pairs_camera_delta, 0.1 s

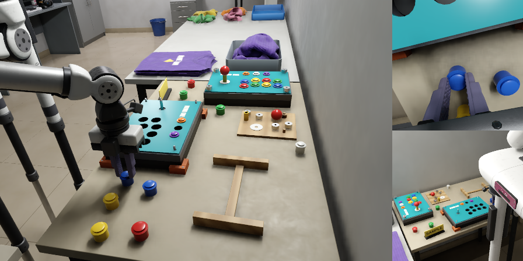R -171 99 706, 6 86 51, 98 5 -21, 23. Base. Camera 480, -7 -85 -52

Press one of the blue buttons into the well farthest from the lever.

position x=-1 y=-15 z=-8 grip=-23 | base forward=+0 left=+0 turn_left=+0.0
